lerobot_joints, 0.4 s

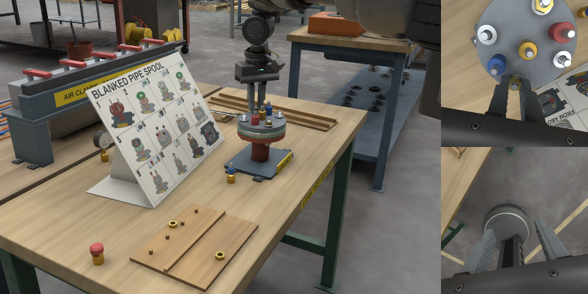R joints 130 48 -121 127 -75 20 0, 426 -329 318, 0 0 -100, -27 -96 0, 57. L joints 93 -2 -114 51 -73 17 128, 635 82 149, 0 0 -100, 28 96 0, 16. Torso joints 817. Base. Camera -201 807 541, 73 -53 -42, -59 -81 0
{"right_j1.pos": 129.9, "right_j2.pos": 48.0, "right_j3.pos": -121.0, "right_j4.pos": 126.7, "right_j5.pos": -74.7, "right_j6.pos": 20.5, "right_j7.pos": -0.1, "right_grip.pos": 52, "left_j1.pos": 92.7, "left_j2.pos": -1.8, "left_j3.pos": -113.5, "left_j4.pos": 50.5, "left_j5.pos": -73.2, "left_j6.pos": 17.0, "left_j7.pos": 127.9, "left_grip.pos": 15, "t1.pos": 816.9, "forward.pos": 0.0, "left.pos": 0.0, "turn_left.pos": 0.0}

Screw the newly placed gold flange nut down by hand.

{"right_j1.pos": 130.3, "right_j2.pos": 47.9, "right_j3.pos": -120.9, "right_j4.pos": 126.5, "right_j5.pos": -75.0, "right_j6.pos": 21.0, "right_j7.pos": -0.3, "right_grip.pos": 52, "left_j1.pos": 97.6, "left_j2.pos": -2.5, "left_j3.pos": -125.8, "left_j4.pos": 56.9, "left_j5.pos": -62.2, "left_j6.pos": 25.6, "left_j7.pos": 85.0, "left_grip.pos": 12, "t1.pos": 813.5, "forward.pos": 0.1, "left.pos": 0.0, "turn_left.pos": 0.0}
